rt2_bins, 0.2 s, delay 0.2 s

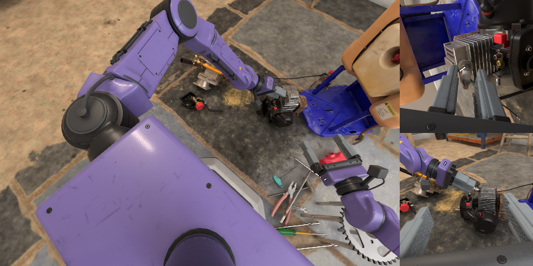R 478 -114 305, 60 77 -20, 80 -59 11, 94. L 648 91 185, 58 -66 -47, -6 55 -84, 24. Camera 92 39 806, 28 26 -92, 69 -73 0

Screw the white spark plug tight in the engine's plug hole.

0 128 128 128 128 128 128 0 128 128 128 85 188 162 189
